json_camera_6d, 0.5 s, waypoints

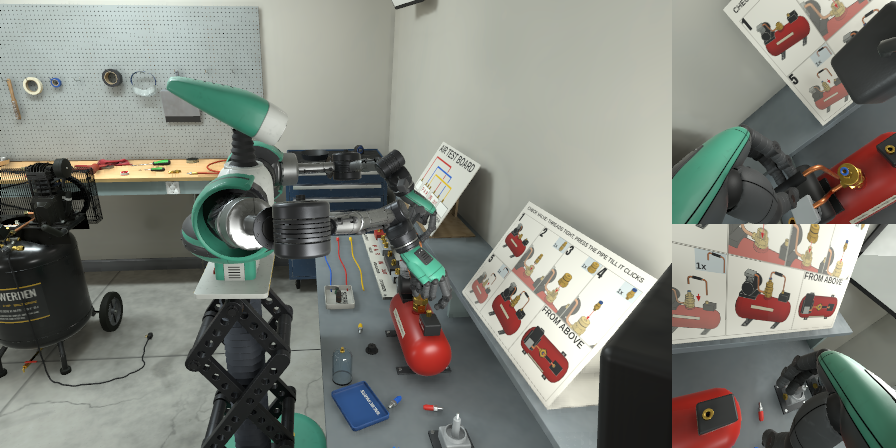R 219 175 1027, 2 87 49, 76 31 -57, 48, tips 15 16 125, 24 79 125, 7 78 125, -10 40 66, -21 39 60. L 228 35 1194, -9 92 37, -99 -7 -8, 8, tips 16 -35 124, 24 -58 125, 6 -58 125, -10 -43 56, -22 -42 51. Base. Camera 818, 0 -93 -37
{"right": {"position": [0.219, 0.175, 1.027], "rotation": [0.651, -0.383, 0.655, 0.759, 0.310, -0.573], "gripper": 0.048, "thumb": [0.015, 0.016, 0.125], "index": [0.024, 0.079, 0.125], "middle": [0.007, 0.078, 0.125], "ring": [-0.010, 0.040, 0.066], "little": [-0.021, 0.039, 0.060]}, "left": {"position": [0.228, 0.035, 1.194], "rotation": [0.054, 0.379, -0.924, -0.994, -0.065, -0.085], "gripper": 0.008, "thumb": [0.016, -0.035, 0.124], "index": [0.024, -0.058, 0.125], "middle": [0.006, -0.058, 0.125], "ring": [-0.010, -0.043, 0.056], "little": [-0.022, -0.042, 0.051]}, "base": [0.000, 0.000, 0.000]}

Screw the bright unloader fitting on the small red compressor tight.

{"right": {"position": [0.196, 0.216, 0.950], "rotation": [0.246, -0.791, 0.560, 0.969, 0.209, -0.130], "gripper": 0.048, "thumb": [0.015, 0.015, 0.125], "index": [0.024, 0.079, 0.125], "middle": [0.007, 0.078, 0.125], "ring": [-0.010, 0.040, 0.066], "little": [-0.022, 0.039, 0.059]}, "left": {"position": [0.242, 0.093, 1.119], "rotation": [0.051, 0.375, -0.926, -0.995, -0.062, -0.079], "gripper": 0.000, "thumb": [0.016, -0.047, 0.120], "index": [0.022, -0.052, 0.123], "middle": [0.006, -0.053, 0.123], "ring": [-0.010, -0.043, 0.056], "little": [-0.022, -0.042, 0.051]}, "base": [0.000, 0.000, 0.000]}
